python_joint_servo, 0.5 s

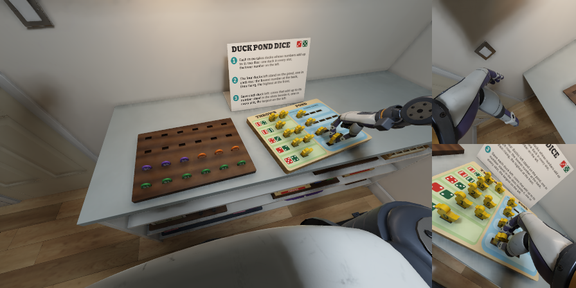R joints 84 114 -90 110 99 -49 -15, 366 -564 870, 0 0 -100, 99 11 0, 8, tips 15 34 124, 23 57 126, 6 58 125, -11 43 56, -22 42 51. L joints 119 49 -75 67 82 -96 17, 607 381 1218, 0 0 -100, -100 0 0, 96, tips 15 12 123, 21 -106 124, 4 -106 125, -13 -107 122, -28 -104 102. Torso joints 580. Base. Head -15 51. Camera 123 -19 1286, 61 -16 -78, -25 -97 0
right.servo_j([1.474, 1.997, -1.562, 1.913, 1.735, -0.853, -0.258])
right.gripper.move(0.008)
right.move_thumb(0.015, 0.034, 0.124)
right.move_index(0.023, 0.057, 0.126)
right.move_middle(0.006, 0.058, 0.125)
right.move_ring(-0.011, 0.043, 0.056)
right.move_little(-0.022, 0.042, 0.051)
left.servo_j([2.079, 0.859, -1.309, 1.177, 1.427, -1.681, 0.298])
left.gripper.move(0.096)
left.move_thumb(0.015, 0.012, 0.123)
left.move_index(0.021, -0.106, 0.124)
left.move_middle(0.004, -0.106, 0.125)
left.move_ring(-0.013, -0.107, 0.122)
left.move_little(-0.028, -0.104, 0.102)
torso.move(0.580)
base.move(0.000, 0.000, 0.000)
head.move(-0.255, 0.893)

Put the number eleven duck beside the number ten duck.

right.servo_j([1.463, 1.995, -1.573, 1.921, 1.710, -0.827, -0.224])
right.gripper.move(0.000)
right.move_thumb(0.016, 0.042, 0.122)
right.move_index(0.022, 0.052, 0.124)
right.move_middle(0.006, 0.054, 0.123)
right.move_ring(-0.011, 0.043, 0.055)
